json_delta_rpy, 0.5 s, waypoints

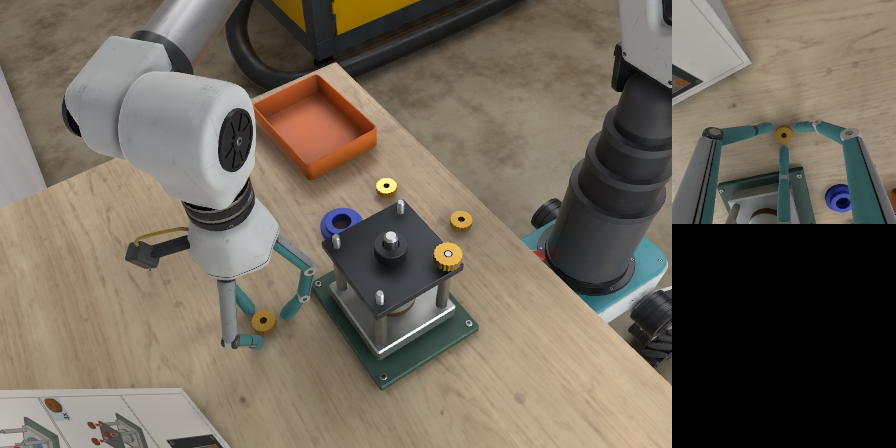R 699 36 16, 0 0 -100, -68 -74 0, 38, tips 0 -25 200, 22 12 199, -22 13 199. Camera 750 373 594, -26 -56 -79, -86 51 -8

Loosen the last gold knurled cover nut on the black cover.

{"arm": {"position": {"x": -27.0, "y": 14.7, "z": 103.9}, "rotation": {"roll": -0.4, "pitch": 0.0, "yaw": -37.8}, "thumb": {"thumb_x": 0.0, "thumb_y": 0.2, "thumb_z": -0.1}, "index": {"index_x": 0.0, "index_y": 0.2, "index_z": -0.1}, "middle": {"middle_x": -1.0, "middle_y": 0.0, "middle_z": 0.0}}}
